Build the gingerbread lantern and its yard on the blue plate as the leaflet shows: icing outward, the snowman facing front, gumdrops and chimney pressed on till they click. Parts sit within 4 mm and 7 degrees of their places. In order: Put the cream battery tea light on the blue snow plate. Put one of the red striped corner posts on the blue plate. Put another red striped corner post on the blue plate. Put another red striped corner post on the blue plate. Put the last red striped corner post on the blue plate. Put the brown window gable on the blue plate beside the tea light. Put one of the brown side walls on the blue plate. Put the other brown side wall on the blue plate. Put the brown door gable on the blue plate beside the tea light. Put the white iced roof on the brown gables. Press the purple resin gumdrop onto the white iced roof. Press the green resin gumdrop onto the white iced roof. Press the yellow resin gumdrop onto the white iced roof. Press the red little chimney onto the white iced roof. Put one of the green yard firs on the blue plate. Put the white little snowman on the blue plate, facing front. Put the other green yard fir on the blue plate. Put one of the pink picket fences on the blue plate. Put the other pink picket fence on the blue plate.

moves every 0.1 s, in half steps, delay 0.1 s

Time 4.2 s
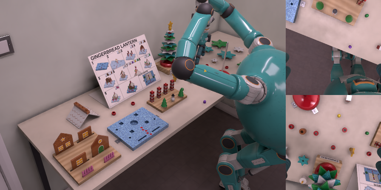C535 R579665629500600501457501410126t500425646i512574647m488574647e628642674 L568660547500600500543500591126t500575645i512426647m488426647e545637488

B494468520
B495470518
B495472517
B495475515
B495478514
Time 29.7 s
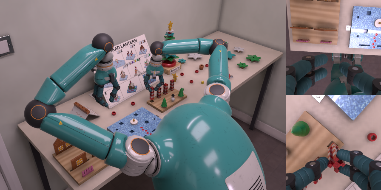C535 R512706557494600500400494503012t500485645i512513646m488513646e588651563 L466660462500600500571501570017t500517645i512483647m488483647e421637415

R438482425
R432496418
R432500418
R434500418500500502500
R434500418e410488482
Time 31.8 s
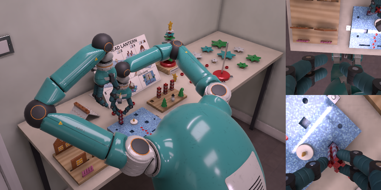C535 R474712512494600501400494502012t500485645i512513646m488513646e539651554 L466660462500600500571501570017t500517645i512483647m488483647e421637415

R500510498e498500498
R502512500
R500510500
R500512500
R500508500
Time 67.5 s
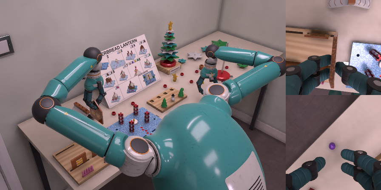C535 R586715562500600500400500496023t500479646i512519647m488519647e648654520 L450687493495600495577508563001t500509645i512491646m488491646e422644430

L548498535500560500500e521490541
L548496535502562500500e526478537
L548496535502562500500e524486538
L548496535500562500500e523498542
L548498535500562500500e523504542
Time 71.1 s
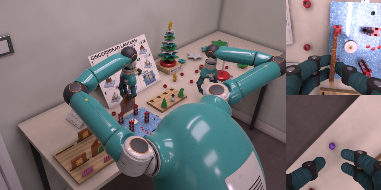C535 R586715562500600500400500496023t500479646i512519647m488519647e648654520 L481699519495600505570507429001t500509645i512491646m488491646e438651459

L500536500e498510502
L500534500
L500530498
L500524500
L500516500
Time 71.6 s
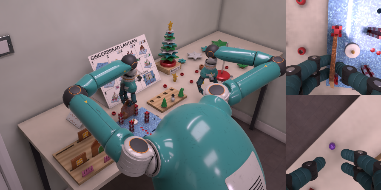C535 R586715562500600500400500496023t500479646i512519647m488519647e648654520 L481708519495600505570507429001t500509645i512491646m488491646e437655459

L500508500
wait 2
Rm500501500
Rt500492503i500508502m500508502
Rt500478505i500525505m500526505
Rt500457503i500538503m500538503
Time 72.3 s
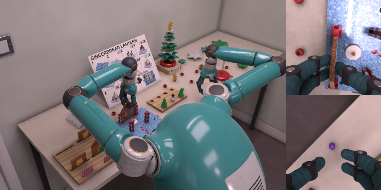C535 R586715562500600500400500496032t500475647i512524648m488524648e648654520 L481709519495600505570507429001t500509645i512491646m488491646e437656459

Rt500458498i500545497m500545497
Rt500468495i500532495m500532495
Rt500483495
Ri500507498
hold
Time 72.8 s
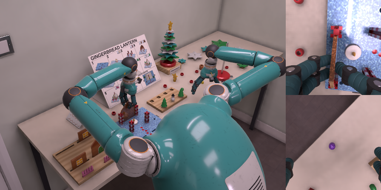C535 R586715562500600500400500496126t500426646i512572647m488573647e648654520 L481709519495600505570507429001t500509645i512491646m488491646e437656459

Rt500499500 Lt500489495i500508497m500509496
Lt500496499i500503499m500503499
Rt500501500 Lt500501500i500499500m500499500
Rt500501500 Lt500502500i500498500m500498500
Lt500503500i500497500m500497500
Lt500504500i500496500m500496500
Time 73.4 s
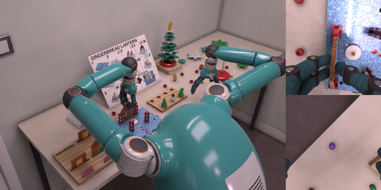C535 R586715562500600500400500496126t500425646i512574647m488574647e648654520 L481709519495600505570507429006t500512645i512489646m488489646e437655459

Lm500497500
Lm500497500
Lt500502500i500498500
L500496500
Rt500504500i500496500m500496500 L500490500
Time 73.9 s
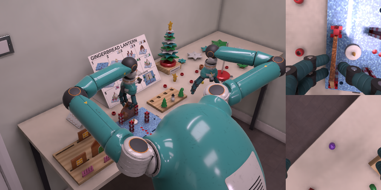C535 R586715562500600500400500496126t500425646i512574647m488574647e648654520 L481709519495600505570507429013t500516645i512485647m488485646e437655459

Rt500512500i500488500m500488500 L500470500
Ri500489500 L500452498500498500500t500502500i500498500m500498500
Rt500510499i500489499m500490499 L493440495500488500500
Rt500507499i500489499m500490499 L486442491500474500500
Rt500506500i500489500m500489500 L478464484500458500500
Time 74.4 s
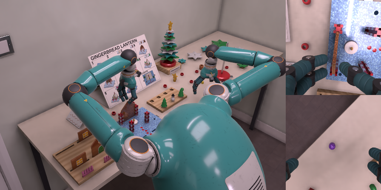C535 R586715562500600500400500496100t500440645i512557647m488558647e648654520 L480697518494600504576507436017t500518645i512483647m488483646e437649458

Rt500505500i500488500m500488500 L471490479500446500500
Rt500506500i500487497m500488497 L467506478500440500500
Rt500508500i500488493m500488493 L467510478500438500500
Rt500509500i500487486m500487486 L467510478500438500500
Rt500509498i500488487m500488487 L467510478500438500500e482492473
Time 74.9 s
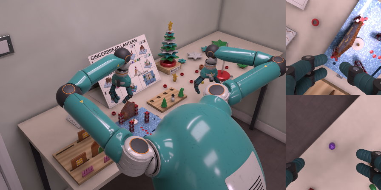C535 R586715562500600500400500496070t500450646i512537639m488537639e648654520 L471697512493600501598507484018t500518645i512483647m488483647e433648452

Rt500509494i500489491m500489491 L467510478500440500500
Rt500509491i500490497m500490497 L467508476500438500500
R500500500t500511487i500494499m500494499 L467508476500438500500
Rt500511489i500495500m500495500 L467508478500438500500
Rt500509493i500495500m500495500 L467510478500440500500
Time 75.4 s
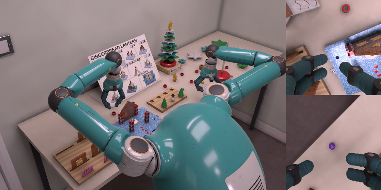C535 R586715562500600500400500496040t500467632i512524631m488524631e648654520 L463699506493600497591507540018t500518645i512483647m488483647e428647444

Rt500507498 L467510478500440500500
Rt500506500 L467510478500438500500
Rt500506500i500499500 L467508478500438498500e485494466
L465508477500438498500
Rt500504499i500498499m500498499 L465508479500440500500
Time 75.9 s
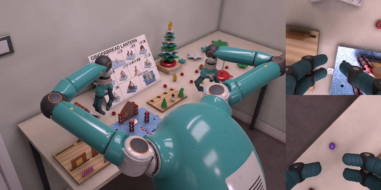C535 R586715562500600500400500496026t500477629i512520631m488520631e648654520 L454702499496600494555507583018t500518645i512483647m488483647e424647436

Rt500499500i500499500m500499500 L467510478500440500500
Rt500501499i500498499m500498499 L469510478500440500500
Rt500501500i500501500m500501500 L467510476500438500500
L467508478500440500500
Rt500501501 L465508479500440500500
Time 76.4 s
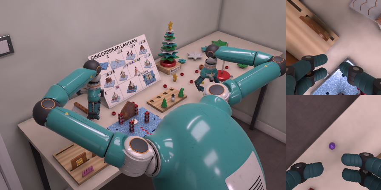C535 R586715562500600500400500496024t500479629i512519630m488519630e648654520 L445704493500600493501507600018t500518645i512483647m488483647e420648428

L467510478500440500500e491498467
L467510476500438500500e493494467
L467508476500438500500
L467510476500438498500
L469514478500444498500
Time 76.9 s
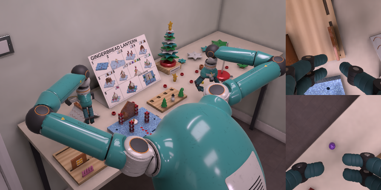C535 R586715562500600500400500496024t500479630i512520630m488520630e648654520 L436707487504600494447508585018t500518645i512483647m488483647e418647418

L476526484500458500500
L486536493498476500500
L495526497
L498510498500498500500
L500500500
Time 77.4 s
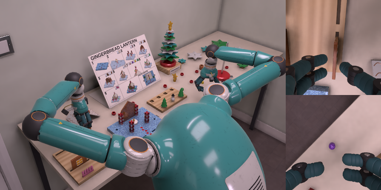C535 R586715562500600500400500496024t500479630i512520630m488520630e648654520 L433713485506600494431508571018t500518645i512483647m488483647e416650415

hold
hold
hold
L500514502
L500530502
L500536502
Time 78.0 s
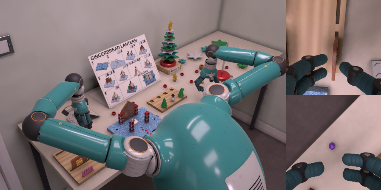C535 R586715562500600500400500496024t500479630i512520630m488520630e648654520 L433716485506600494431508572018t500518645i512483647m488483647e416651416

L500532500
L500520500
hold
hold
Lt500496500i500504500m500504500
Li500505500m500505500
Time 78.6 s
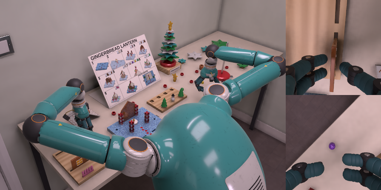C535 R586715562500600500400500496024t500479630i512520630m488520630e648654520 L433720485506600494431508572018t500518645i512483647m488483647e416653416

Lt500496500i500505500m500505500
Lt500496500i500505500m500505500
Lt500496500i500505500m500505500
Lt500496500i500505500m500505500
Lt500498500i500505500m500505500
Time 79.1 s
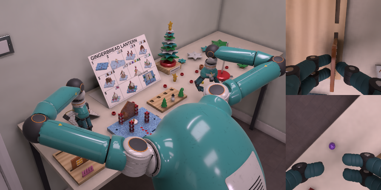C535 R586715562500600500400500496024t500479630i512520630m488520630e648654520 L433720485506600494431508572004t500512645i512490647m488490647e416653416

Lt500497499i500502499m500502499
Lt500491496i500506497m500506497
Lt500485493i500510495m500510495
Lt500484492i500511494m500511494
Li500512494m500512494
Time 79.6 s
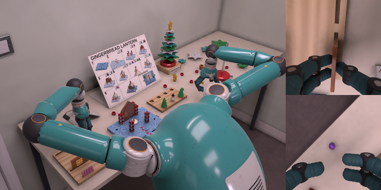C535 R586715562500600500400500496024t500479630i512520630m488520630e648654520 L433720485506600494431508572001t500510645i512492647m488492647e416653416

hold
Li500512495m500512495
hold
L500496500
L500476500
L504450501500504500500e508472498
L518430507500518502500
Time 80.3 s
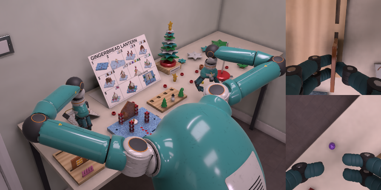C535 R586715562500600500400500496024t500479630i512520630m488520630e648654520 L433715485506600494431508572001t500510645i512492646m488492646e416651416

L535424513500532502500
L551440520500546500500
L560464524500556498500
L564480525500562498500
L564484524500562500500
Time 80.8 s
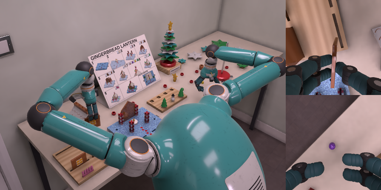C535 R586715562500600500400500496024t500479630i512520630m488520630e648654520 L444702490503600493463508592001t500510645i512492646m488492646e419646422

L564484524500562500500
L564486524500560500500e520490547
L564486524502560498500e524486546
L564484524502560498500e526488548
L564484524500560500500
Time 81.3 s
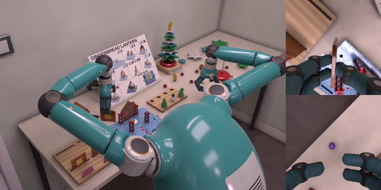C535 R586715562500600500400500496024t500479630i512520630m488520630e648654520 L463698497500600493524507597001t500510645i512492646m488492646e426643437

L564484524500562500500
L562486524500560498500
L558490523500556498500
L542508516500540500500
L524524509500522500500
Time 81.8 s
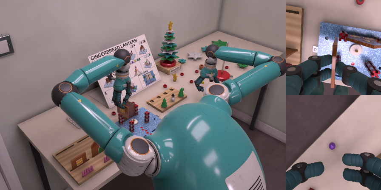C535 R586715562500600500400500496024t500479630i512520630m488520630e648654520 L478695503497600493568507573001t500510645i512492646m488492646e433643449

L509522502500510500500
L502510500
hold
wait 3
L500502500
L500506500
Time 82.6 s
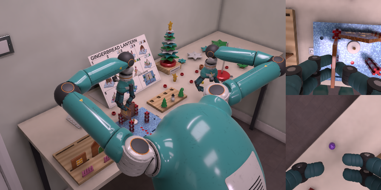C535 R586715562500600500400500496024t500479630i512520630m488520630e648654520 L479698503496600494571507570001t500510645i512492646m488492646e433645451

L500510500
L500510500
L500510500
L500510500
L500510500
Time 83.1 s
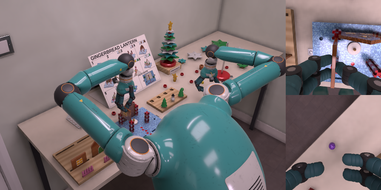C535 R586715562500600500400500496024t500479630i512520630m488520630e648654520 L479701503496600494571507570001t500510645i512492646m488492646e433646451

L500506500
hold
L500500500
hold
L500502500
L500514500
L500528500
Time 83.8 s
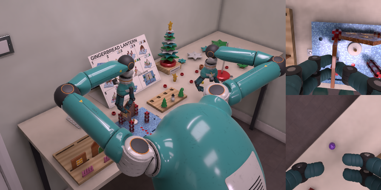C535 R586715562500600500400500496024t500479630i512520630m488520630e648654520 L479702503496600494571507570001t500510645i512492646m488492646e432647451

L500536500
L500536498498502500500
L500534498
L500530500500500500500
L500524500
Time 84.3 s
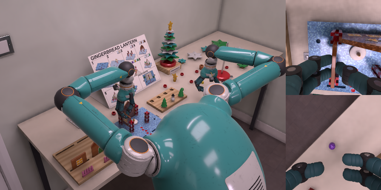C535 R586715562500600500400500496024t500479630i512520630m488520630e648654520 L479711503496600493572508569001t500510645i512492646m488492646e432652452

L500516500
L500508500
L500504500
hold
hold
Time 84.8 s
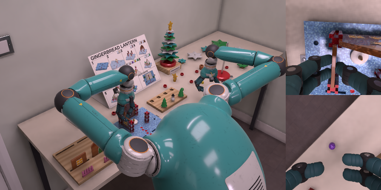C535 R586715562500600500400500496024t500479630i512520630m488520630e648654520 L479714503496600493572508569002t500510645i512491647m488491647e431653452

Lt500489495i500509496m500510496
Lt500496499i500503499m500503499
L500500500t500501500i500499500m500499500
Lt500502500i500498500m500498500
Lt500503500i500497500m500497500
Lt500504500i500496500m500496500
L500500500
Lt500501500i500497500m500497500
Lt500501500
